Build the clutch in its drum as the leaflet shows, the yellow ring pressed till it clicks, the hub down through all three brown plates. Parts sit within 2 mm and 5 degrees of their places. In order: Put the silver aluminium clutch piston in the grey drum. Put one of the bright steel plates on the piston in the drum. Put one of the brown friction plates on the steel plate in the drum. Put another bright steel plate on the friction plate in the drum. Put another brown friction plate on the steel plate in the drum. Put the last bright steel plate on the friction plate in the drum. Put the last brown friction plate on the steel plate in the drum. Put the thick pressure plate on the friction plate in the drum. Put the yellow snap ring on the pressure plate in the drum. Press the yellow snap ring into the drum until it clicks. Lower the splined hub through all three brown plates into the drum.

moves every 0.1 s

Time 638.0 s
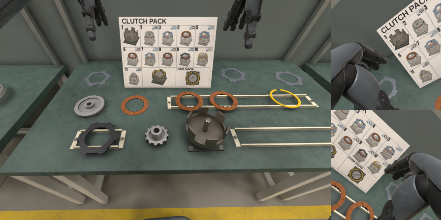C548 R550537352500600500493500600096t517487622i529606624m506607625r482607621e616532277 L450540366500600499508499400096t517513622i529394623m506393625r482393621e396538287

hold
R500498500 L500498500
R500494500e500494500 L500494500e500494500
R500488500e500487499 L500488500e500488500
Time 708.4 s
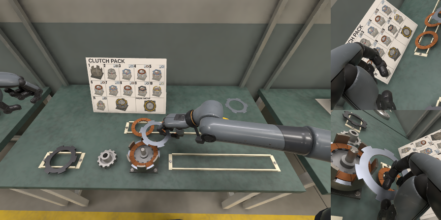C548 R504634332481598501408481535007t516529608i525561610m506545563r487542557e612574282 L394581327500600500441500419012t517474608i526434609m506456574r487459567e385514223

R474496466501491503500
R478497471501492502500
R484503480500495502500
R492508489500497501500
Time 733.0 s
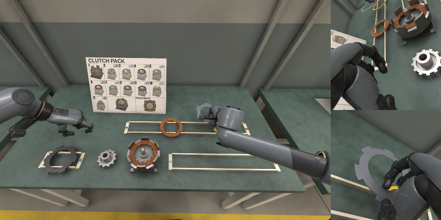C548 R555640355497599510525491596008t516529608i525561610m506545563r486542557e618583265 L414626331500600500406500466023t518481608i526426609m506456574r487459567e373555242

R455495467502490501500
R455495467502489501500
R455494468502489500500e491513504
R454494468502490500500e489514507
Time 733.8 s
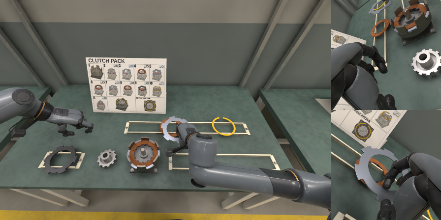C548 R516636327492599514494485599008t516529608i525561610m506545563r486542557e607597268 L414626331500600500406500466023t518481608i526426609m506456574r487459567e373555242

R455494469502490500500e475519512
R455495469502490501500e472520511
R458495470502490501500e472518510
R463495473501491500500e473515509
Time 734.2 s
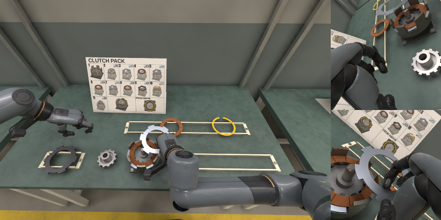C548 R496634314490598516480482596008t516529608i525561610m506545563r486542557e596606273 L414626331500600500406500466023t518481608i526426609m506456574r487459567e373555242

R471499479501493500500e478511505
R481506486501496501500e487508501
R491509493500498501500
R497505498
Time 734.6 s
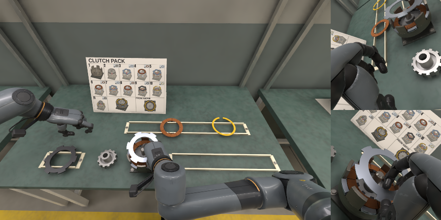C548 R487636307489598517473481594008t516529608i525561610m506545563r486542557e589609274 L414626331500600500406500466023t518481608i526426609m506456574r487459567e373556242

hold
hold
hold
R499501498500499499500
R497504496501498499500
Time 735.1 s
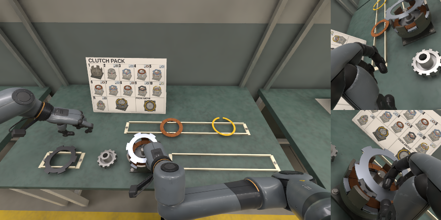C548 R487636307489598516472481594008t516529608i525561610m506545563r486542557e588610274 L414626331500600500406500466023t518481608i526426609m506456574r487459567e373555242

R498507497501499499500
R500509499
R500510500
R500510500
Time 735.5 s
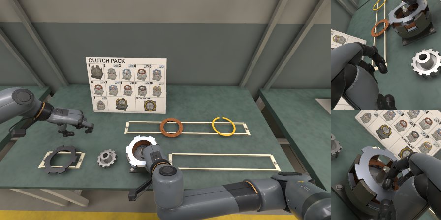C548 R486640306490598517471481594008t516529608i525561610m506545563r486542557e588610273 L414626331500600500406500466023t518481608i526426609m506456574r487459567e373555242

R500509499
R501507499
R501504500
Rt505516493i499483488
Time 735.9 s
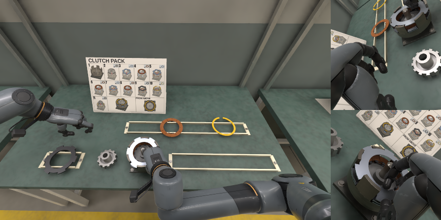C548 R487643306490598517471481594008t516529608i525561610m506545563r486542557e589610272 L414626331500600500406500466023t518481608i526426609m506456574r487459567e373555242

Rt501505498i499494496
Rt500499500i500501500
Rt500498500
Rt500497500i500502500
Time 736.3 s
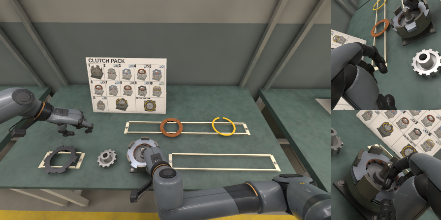C548 R487643306490598517471481594008t517529607i525561610m506545563r486542557e589610272 L414626331500600500406500466023t518481608i526426609m506456574r487459567e373556242

Rt500495500i501506500m500499504r500499503
Rt500498500m500500506r500498506
Ri500503499m500500506r500498507
Rt501501500m500500506r500499506
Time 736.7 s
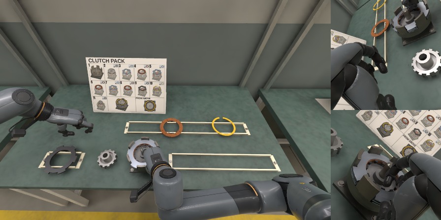C548 R487643306490598517471481594014t517525608i526567610m506545568r487541562e589610272 L414626331500600500406500466023t518481608i526426609m506456574r487459567e373555242

Rm500499505r500500504
Rm500499504
Rm500499503
Rm500500502r500500501
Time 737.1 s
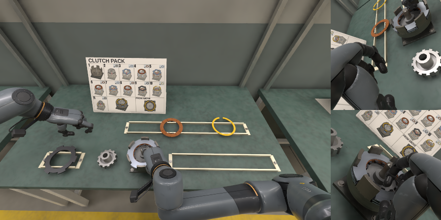C548 R487643306490598517471481594013t517526607i526566609m506544574r487540566e589610272 L414626331500600500406500466023t518481608i526426609m506456574r487459567e373555242

R500498499
R500489499
R502480499500499500500t500497500i500503500e500496507
R505475504499496499500t500492500i501507500
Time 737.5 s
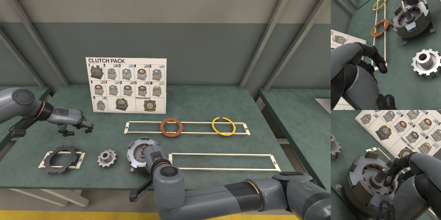C548 R487637306489598516470481593015t517525607i526568609m506544575r487540567e589610273 L414626331500600500406500466023t518481608i526426609m506456574r487459567e373555242

R509475511499493499500t500493500
R514484522499488498500
R518495529499484497500
R519500532499482497500e533461510
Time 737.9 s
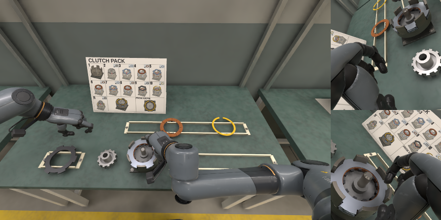C548 R493632316490599513452484586023t517519607i526573609m506544575r487540567e598600278 L414626331500600500406500466023t518481608i526426609m506456574r487459567e373555242

R519501532499482497500
R519501532499482497500
R519501532499482497500
R519501532498482497500
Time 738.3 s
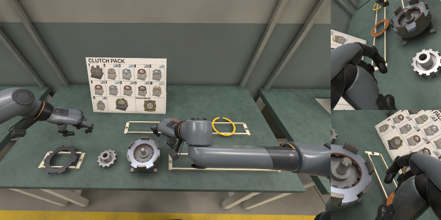C548 R502633330492599508430489570023t517519607i526573609m506544575r487540567e608584282 L414626331500600500406500466023t518481608i526426609m506456574r487459567e373556242

R519503533498482497500
R519505532498482498500
R518508530498482497500
R517512529499482497500
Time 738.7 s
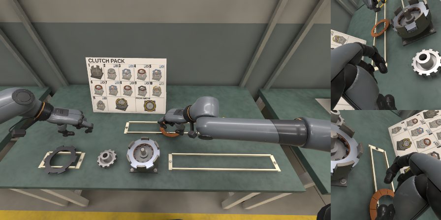C548 R510635343495600504413494549023t517519607i526573609m506544575r487540567e610569287 L414626331500600500406500466023t518481608i526426609m506456574r487459567e373555242

R517515529499482497500
R517516528498482497500
R516516528498483497500
R515517526499485497500
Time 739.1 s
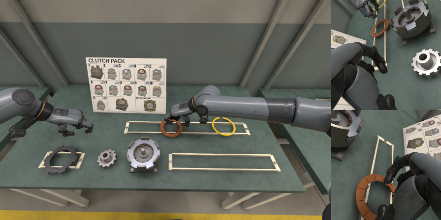C548 R517642356499600501403498526023t517519607i526573609m506544575r487540567e605562295 L414626331500600500406500466023t518481608i526426609m506456574r487459567e373555242

R513519523499487498500
R510519517499492499500
R508517512500496499500
R505510506
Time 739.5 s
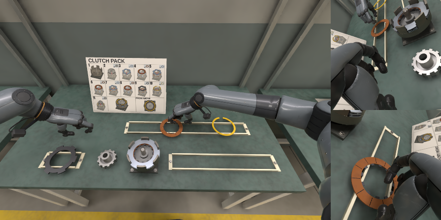C548 R521649362500600500401500515023t517519607i526573609m506544575r487540567e599567299 L414626331500600500406500466023t518481608i526426609m506456574r487459567e373555242

hold
R500500500
hold
R500501500
R502508502
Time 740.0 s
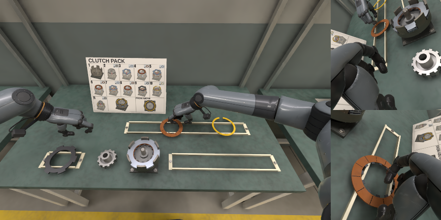C548 R521650363500600500401500515023t517519607i526573609m506544575r487540567e599568299 L414626331500600500406500466023t518481608i526426609m506456574r487459567e373555242

R503516504500501501500
R502516503
R501512501e496504502
R500507500
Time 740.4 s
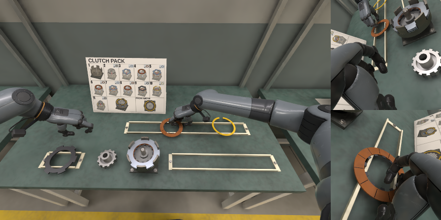C548 R522656364500600500401500516023t517519607i526573609m506544575r487540567e597571299 L414626331500600500406500466023t518481608i526426609m506456574r487459567e373555242

hold
hold
Rt500503500i500497500
Rt500505500i500495500
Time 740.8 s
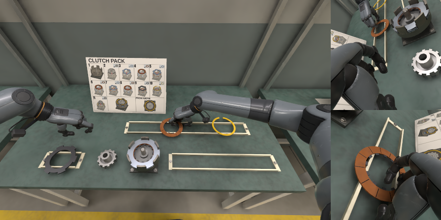C548 R522657364500600500401500516022t517520607i526572609m506544575r487540567e597571300 L414626331500600500406500466023t518481608i526426609m506456574r487459567e373555242

hold
Ri500495500
Rt500502500i500495500
Ri500495500
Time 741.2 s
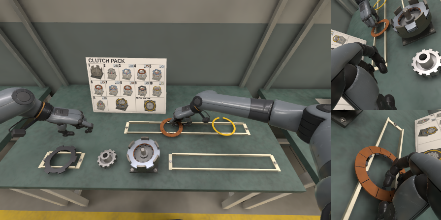C548 R522657364500600500401500516014t517524607i526566609m506544575r487540567e597571300 L414626331500600500406500466023t518481608i526426609m506456574r487459567e373555242

Rt500502500i500495500
Rt500503500i500495500
Rt500504500i500495500
Rt500504500i500495500
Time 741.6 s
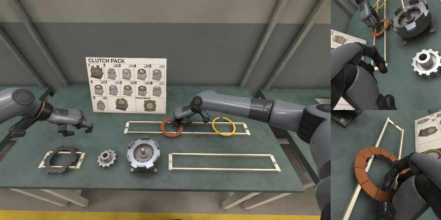C548 R522657364500600500401499516009t517527608i525561610m506544575r487540567e597571300 L414626331500600500406500466023t518481608i526426609m506456574r487459567e373555242

Rt500503499i500496498
Rm500500498r500500499
Rr500500498
Rt501504499i500495498m500500497
Rr500500498
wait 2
